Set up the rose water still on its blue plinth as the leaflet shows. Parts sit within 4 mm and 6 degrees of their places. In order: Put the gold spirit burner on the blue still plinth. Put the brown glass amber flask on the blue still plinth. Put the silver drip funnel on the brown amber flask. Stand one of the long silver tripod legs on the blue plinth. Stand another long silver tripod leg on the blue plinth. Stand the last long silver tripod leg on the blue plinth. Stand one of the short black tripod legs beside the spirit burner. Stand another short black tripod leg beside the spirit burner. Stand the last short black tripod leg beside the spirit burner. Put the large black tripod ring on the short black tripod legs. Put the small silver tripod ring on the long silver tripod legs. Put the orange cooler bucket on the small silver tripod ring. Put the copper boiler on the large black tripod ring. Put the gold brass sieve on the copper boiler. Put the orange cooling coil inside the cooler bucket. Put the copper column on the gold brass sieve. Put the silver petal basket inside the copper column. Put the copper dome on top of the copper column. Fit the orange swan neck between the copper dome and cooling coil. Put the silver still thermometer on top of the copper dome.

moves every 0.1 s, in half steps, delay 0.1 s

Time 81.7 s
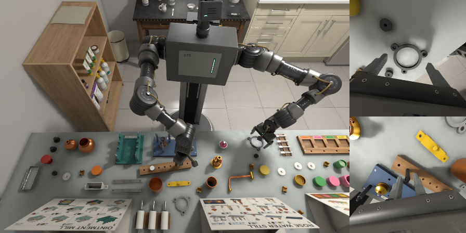C557 R514753340500600500441500419028e469655372 L636764379500600500449500586103e682663403

hold
hold
R500498500500500500472
hold
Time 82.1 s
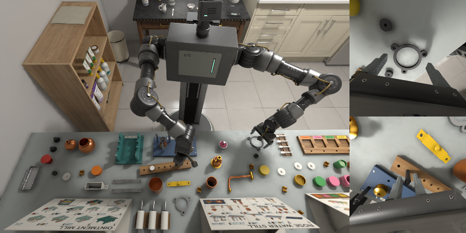C557 R514755340500600500441500419028e469657372 L636764379500600500449500586103e682663403

hold
R498500500
hold
hold
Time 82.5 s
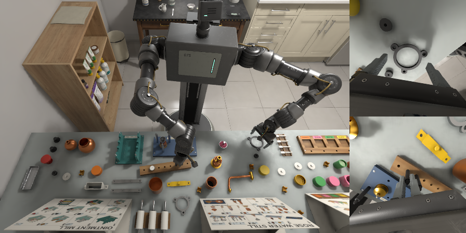C557 R514755340500600500441500419013e469657372 L636764379500600500449500586103e682663403

R500500500
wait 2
R500484500
R500466502
R498450514500498500500
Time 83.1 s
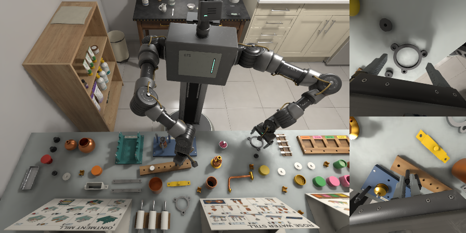C557 R514753340500600500441500419013e469656372 L636764379500600500449500586103e682663403

R496446534500494500500e475452505
R493460568500492500500e465460506
R488482597502490500500e455478506
R486496613502490500500e455490506
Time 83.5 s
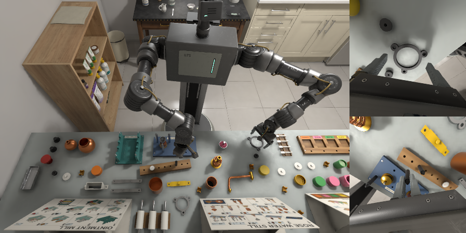C557 R513744350500600499444500417013e464648372 L636764379500600500449500586103e682663403

R486504615502490500500
R489516605502492500500
R491526592502492500500
R495532558502494500500
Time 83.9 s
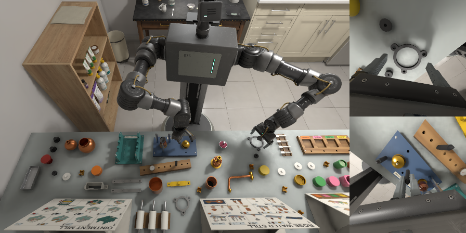C557 R510745370500600500449500414013e457648373 L636764379500600500449500586103e682663403

R497532528500496500500
R499522510
R500508502
hold
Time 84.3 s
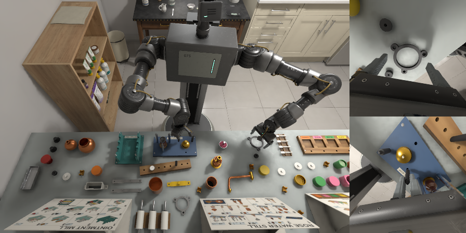C557 R510751378500600500452500412013e456653373 L636764379500600500449500586103e682663403

hold
hold
R500508500
R500518502
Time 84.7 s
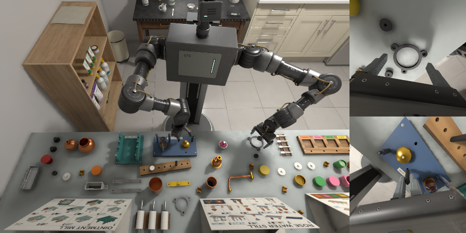C557 R510751378500600500452500412013e456653373 L636764379500600500449500586103e682663403

R500520502
R500518500
R500516500
R500516500
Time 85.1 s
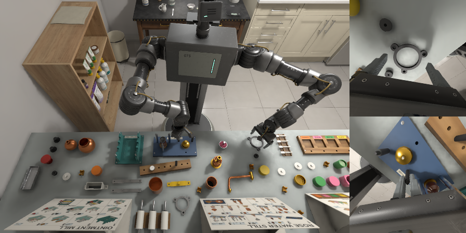C557 R510755378500600500452500412013e457656373 L636764379500600500449500586103e682663403

R500510500
hold
hold
R500502500500500500512
hold
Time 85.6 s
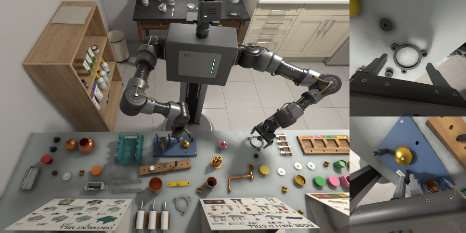C557 R510757378500600500452500412013e457658373 L636764379500600500449500586103e682663403

hold
hold
R500486500e500484500
R500462500e498464502
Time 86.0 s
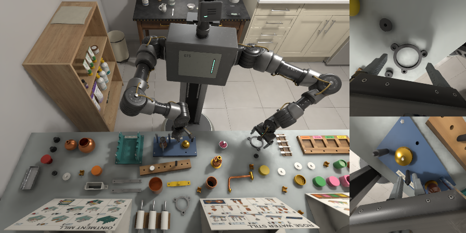C557 R510757378500600500452500412025e457658373 L636764379500600500449500586103e682663403

R499436492e492442503
R497418475500504500500
R495426447500506500500
R490454416502508500500
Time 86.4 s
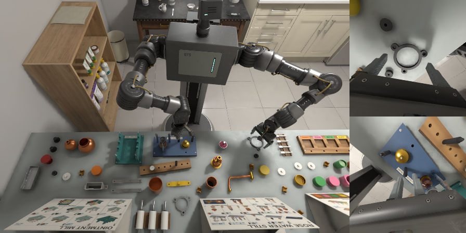C557 R510743374500600500451500413025e456647373 L636764379500600500449500586103e681662403

R487472394502510500503
R486482383500510500500
R486490387498510500500e522494499
R488502400498508500500e531504496
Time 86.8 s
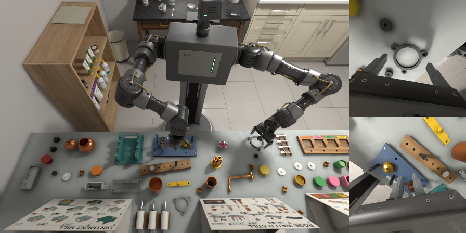C557 R507737352500600501445501417028e455643374 L636764379500600500449500586103e681662403

R491514424498506500500e531514494
R495524457
R498526484498502500500
R499516496
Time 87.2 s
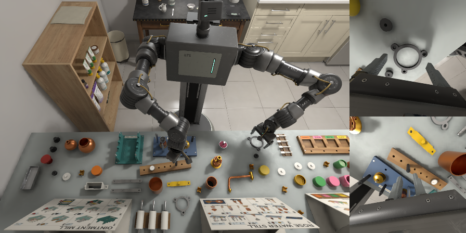C557 R506741339500600500442500419028e461645373 L636764379500600500449500586103e682663403

hold
hold
hold
hold
R500520500
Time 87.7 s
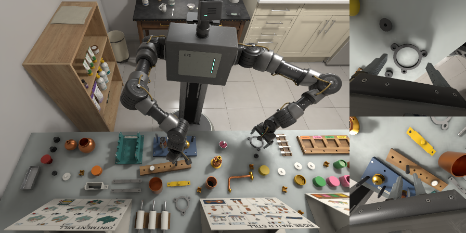C557 R505742339500600500441500419028e461646373 L636764379500600500449500586103e682663403

R502540498
R502554498
R500552498
R500540500
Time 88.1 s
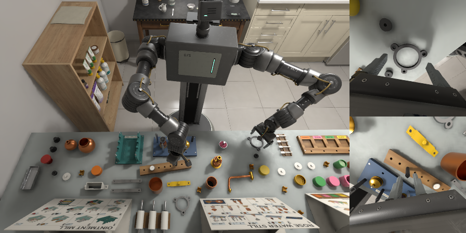C557 R506748339500600500441500419028e462652372 L636764379500600500449500586103e682663403

R500528502
R500514502500500500500
hold
hold
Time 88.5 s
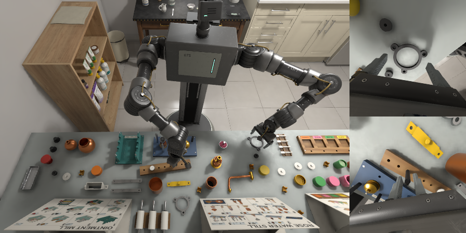C557 R506755339500600500441500419028e463656372 L636764379500600500449500586103e682663403

R500500500500500500472
hold
hold
hold
hold
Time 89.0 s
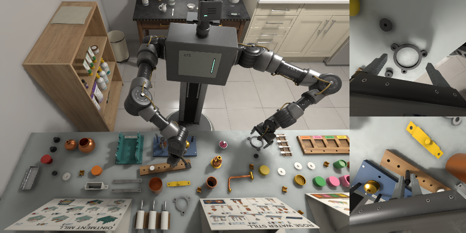C557 R506755339500600500441500419013e463656372 L636764379500600500449500586103e682663403

hold
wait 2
R500484500
R500466502
R507446509500498500500
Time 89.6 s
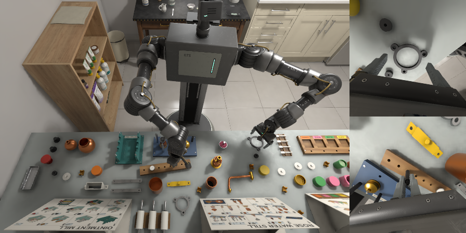C557 R506753339500600500441500419013e463656372 L636764379500600500449500586103e682663403

R517442524500494500500e500452504
R540462553500490500500
R557490578502488500500
R562512582502488500500
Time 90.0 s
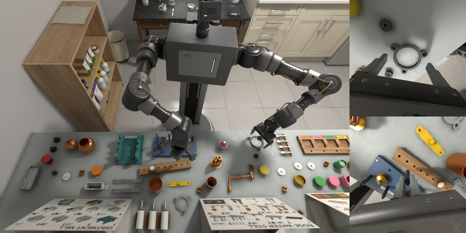C557 R511744346500600500446500416013e462648373 L636764379500600500449500586103e682663403

R553524573500488500500
R536530549500492500500
R517532524500496500500
R505520507
